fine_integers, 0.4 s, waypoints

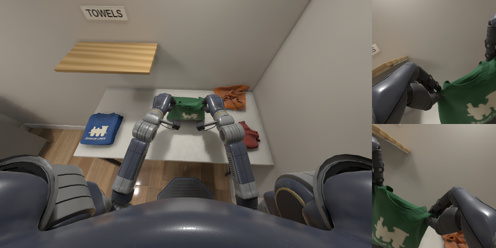R 493 -93 206, 57 24 -79, 81 4 59, 1, tips 17 36 124, 20 54 127, 4 51 126, -13 47 121, -28 49 109. L 498 66 207, 55 -26 -79, -81 8 -59, 0, tips 17 -38 124, 24 -52 126, 4 -51 125, -12 -47 122, -27 -49 109. Base. Head 0 60. Camera 99 0 695, 50 0 -87, 0 -100 0
49349,-9256,20619,18184,20400,8430,73,1736,3648,12413,2001,5368,12653,443,5073,12561,-1292,4723,12139,-2760,4914,10911,49834,6573,20672,-17751,20960,-8530,0,1682,-3810,12405,2368,-5164,12608,446,-5089,12540,-1241,-4713,12199,-2716,-4928,10943,0,0,0,-15,10456

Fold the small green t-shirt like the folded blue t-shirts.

45349,-9250,16619,18641,20749,7974,0,1862,6325,11185,1951,3321,11794,426,4232,12115,-1293,4718,12140,-2749,4938,10910,45834,6579,16672,-18116,21268,-8128,0,1868,-6507,11100,1910,-3409,11836,487,-4253,12085,-1241,-4796,12198,-2750,-4962,10940,-15,21,1,-28,10436
